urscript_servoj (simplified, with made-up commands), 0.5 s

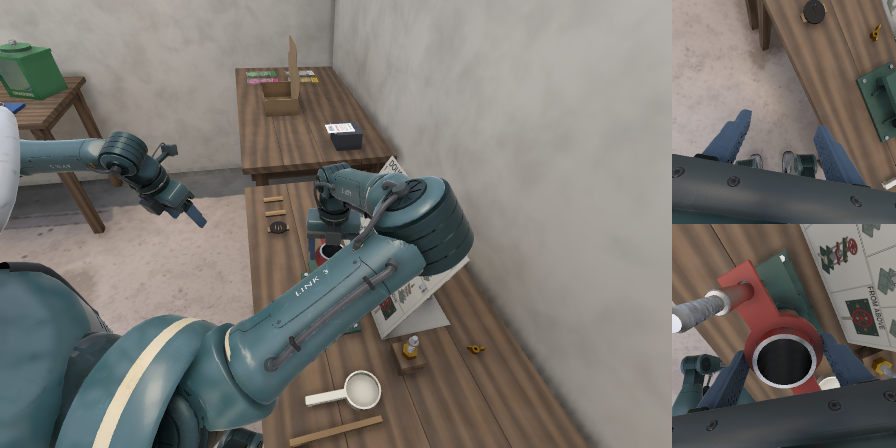R joints -48 136 32 99 -63 63 23, 473 -306 188, 1 -1 -100, 18 -98 1, 79. L joints 93 28 -83 109 -102 85 68, 460 35 240, 31 -15 -94, -24 -97 7, 70. Torso joints 325. Base. Camera -36 -384 749, 74 11 -67, 19 -98 5
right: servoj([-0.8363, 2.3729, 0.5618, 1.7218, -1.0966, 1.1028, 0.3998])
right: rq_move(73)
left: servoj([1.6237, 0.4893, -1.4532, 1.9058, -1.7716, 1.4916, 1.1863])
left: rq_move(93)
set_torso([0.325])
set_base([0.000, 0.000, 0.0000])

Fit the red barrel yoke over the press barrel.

right: servoj([-0.8340, 2.3761, 0.5561, 1.7267, -1.1053, 1.0942, 0.4160])
right: rq_move(43)
set_base([0.000, 0.000, -0.0001])
